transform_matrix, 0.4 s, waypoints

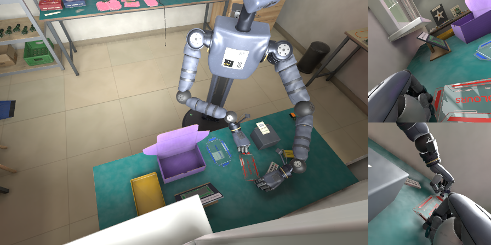R 489 168 792, 28 30 -91, 77 50 40, 0, tips 21 44 80, 18 46 124, 6 44 74, -10 41 66, -22 39 60. L 662 232 791, 11 -37 -92, -64 68 -35, 0, tips 22 -44 80, 17 -47 124, 6 -44 74, -10 -40 66, -22 -39 60. Base. Camera 1010 -158 1784, -54 -5 -84, -18 98 6
right matrix: -0.576 0.767 0.282 0.489 0.812 0.498 0.304 0.168 0.093 0.405 -0.910 0.792; gripper: 0.000; thumb: 0.021 0.044 0.080; index: 0.018 0.046 0.124; middle: 0.006 0.044 0.074; ring: -0.010 0.041 0.066; little: -0.022 0.039 0.060
left matrix: -0.760 -0.641 0.107 0.662 -0.628 0.682 -0.375 0.232 0.167 -0.352 -0.921 0.791; gripper: 0.000; thumb: 0.022 -0.044 0.080; index: 0.017 -0.047 0.124; middle: 0.006 -0.044 0.074; ring: -0.010 -0.040 0.066; little: -0.022 -0.039 0.060
base: 0.000 0.000 0.000

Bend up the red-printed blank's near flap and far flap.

right matrix: -0.575 0.771 0.276 0.500 0.815 0.508 0.278 0.171 0.075 0.385 -0.920 0.799; index: 0.018 0.047 0.125; middle: 0.006 0.043 0.075; little: -0.023 0.039 0.059
left matrix: -0.759 -0.644 0.095 0.662 -0.629 0.687 -0.364 0.233 0.169 -0.337 -0.926 0.778; thumb: 0.022 -0.044 0.081; index: 0.015 -0.053 0.126; ring: -0.010 -0.041 0.067; little: -0.023 -0.039 0.059
